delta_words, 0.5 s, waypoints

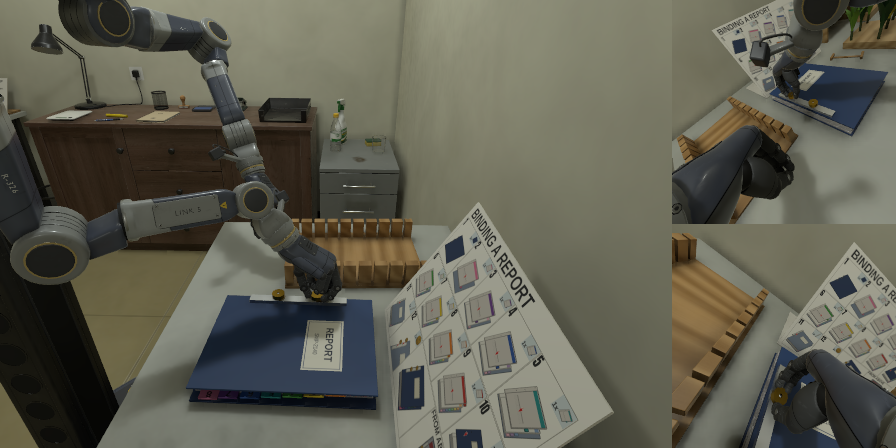R -33 500 626, 0 100 0, 99 0 -13, 18, tips 14 29 124, 24 62 125, 6 62 125, -10 41 56, -22 41 51. L -180 462 810, -20 96 -22, -87 -7 49, 0, tips 15 -42 124, 22 -51 126, 4 -49 125, -12 -51 122, -28 -53 109. Base. Camera 561, 0 48 88, 100 -1 0

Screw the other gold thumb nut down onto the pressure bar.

R away 1 cw 58 close 15t503519494i498491497m499493497r500502499l500501499 L right 1 tipaway 0 open 1t501497500i500502499m500500500l500500500 B500500500
